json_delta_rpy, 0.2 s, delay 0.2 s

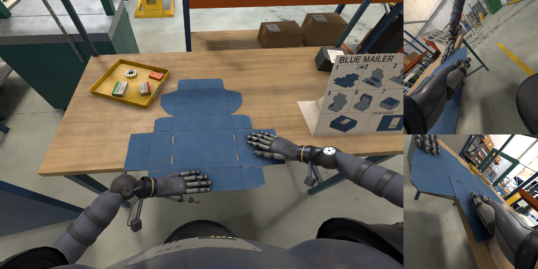R 412 -291 774, 21 27 -94, 57 75 34, 30, tips 55 104 74, 26 144 97, 4 154 101, -19 145 97, -40 123 86. L 286 41 775, 4 -29 -96, -11 95 -29, 29, tips 56 -104 74, 27 -143 97, 4 -152 104, -18 -144 98, -40 -123 85. Base. Head -5 57. Camera 119 -6 1429, 54 -5 -84, -9 -100 0

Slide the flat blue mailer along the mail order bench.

{"right": {"position": {"x": -1.1, "y": 0.1, "z": 0.1}, "grip": 0.16, "index": {"index_x": 0.7, "index_y": -1.2, "index_z": 0.7}, "ring": {"ring_x": 1.1, "ring_y": -0.1, "ring_z": 0.5}}, "left": {"position": {"x": -5.4, "y": -1.9, "z": 0.1}, "grip": 0.29, "middle": {"middle_x": 1.0, "middle_y": 1.9, "middle_z": 0.9}}}
